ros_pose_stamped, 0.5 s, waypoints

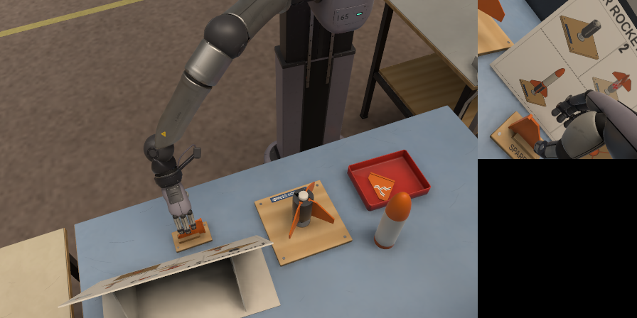R 459 -519 863, 0 1 -100, 99 11 0, 40, tips 13 13 105, 18 66 105, 4 66 105, -11 66 102. Base. Camera 994 -426 1780, -60 6 -80, 21 97 -8
pose: {position: {x: 0.4594, y: -0.5189, z: 0.8631}, orientation: {x: -0.666, y: -0.746, z: -0.002, w: 0.002}}
gripper: {position: 0.0404}
thumb: {thumb_x: 0.0129, thumb_y: 0.0127, thumb_z: 0.1046}
index: {index_x: 0.0175, index_y: 0.0658, index_z: 0.1049}
middle: {middle_x: 0.0036, middle_y: 0.0658, middle_z: 0.1052}
ring: {ring_x: -0.0107, ring_y: 0.0661, ring_z: 0.1017}
base: {forward: 0.0000, left: 0.0000, turn_left: 0.000}

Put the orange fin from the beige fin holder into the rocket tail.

pose: {position: {x: 0.4592, y: -0.5176, z: 0.8515}, orientation: {x: -0.667, y: -0.745, z: -0.001, w: 0.000}}
gripper: {position: 0.0359}
thumb: {thumb_x: 0.0129, thumb_y: 0.0167, thumb_z: 0.1046}
index: {index_x: 0.0175, index_y: 0.0618, index_z: 0.1049}
middle: {middle_x: 0.0036, middle_y: 0.0618, middle_z: 0.1052}
ring: {ring_x: -0.0107, ring_y: 0.0621, ring_z: 0.1017}
base: {forward: -0.0001, left: 0.0000, turn_left: 0.000}
